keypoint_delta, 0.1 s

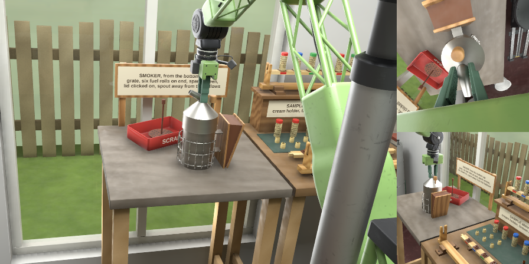R 52 464 1358, -1 100 0, 25 0 -97, 24. Base. Camera 681, 3 39 92, 100 -9 0

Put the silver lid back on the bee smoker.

R500513500506500477494500523 B500500500
